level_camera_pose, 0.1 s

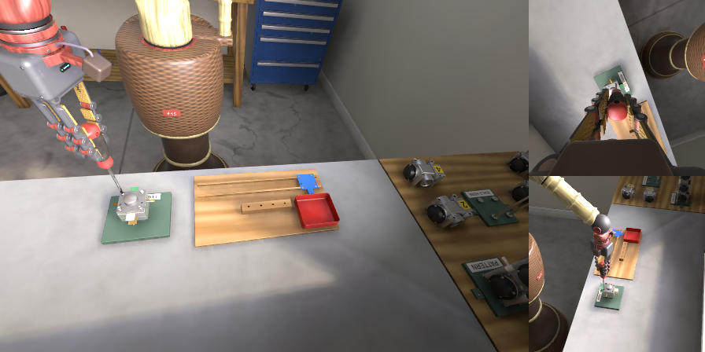R -271 349 330, -1 100 2, 19 -2 98, 31. Camera 601, 10 77 63, 99 -13 0
R432587332499600502519498598031

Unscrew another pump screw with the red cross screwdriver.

R433588332498600502464498593022
